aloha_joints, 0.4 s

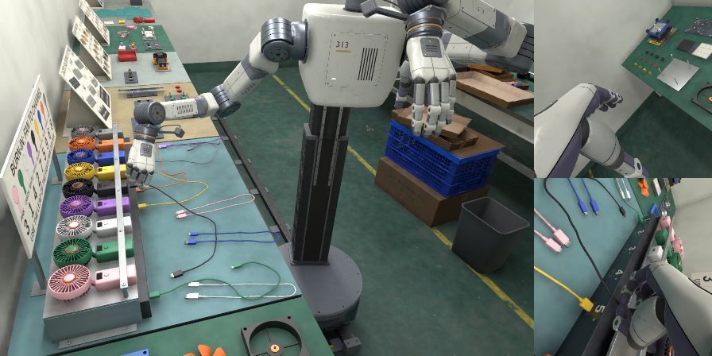R joints -33 27 57 104 61 -66 -68, 263 -633 97, 7 -40 -91, 95 31 -6, 0, tips 19 40 106, 20 52 108, 7 45 63, -10 43 56, -22 42 51. L joints 104 12 -74 81 66 -97 64, 606 -14 498, 0 0 -100, -100 0 0, 96, tips 15 12 123, 21 -106 124, 4 -106 125, -13 -107 122, -28 -104 102. Torso joints 793. Base. Camera 1285 -321 791, -84 6 -54, 4 100 5
[1.808, 0.215, -1.289, 1.418, 1.146, -1.684, 1.122, 1.00, 0.015, 0.012, 0.123, 0.021, -0.106, 0.124, 0.004, -0.106, 0.125, -0.013, -0.107, 0.122, -0.028, -0.104, 0.102, -0.578, 0.464, 0.988, 1.818, 1.061, -1.146, -1.181, 0.00, 0.019, 0.040, 0.106, 0.020, 0.052, 0.108, 0.007, 0.045, 0.063, -0.010, 0.043, 0.056, -0.022, 0.042, 0.051, 0.793, 0.000, 0.000, 0.000]

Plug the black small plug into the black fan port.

[1.808, 0.208, -1.290, 1.411, 1.145, -1.684, 1.121, 1.00, 0.015, 0.012, 0.123, 0.021, -0.106, 0.124, 0.004, -0.106, 0.125, -0.013, -0.107, 0.122, -0.028, -0.104, 0.102, -0.572, 0.482, 0.984, 1.792, 1.067, -1.146, -1.188, 0.00, 0.019, 0.048, 0.102, 0.021, 0.043, 0.103, 0.007, 0.045, 0.063, -0.010, 0.043, 0.056, -0.021, 0.041, 0.051, 0.793, 0.000, 0.000, 0.000]
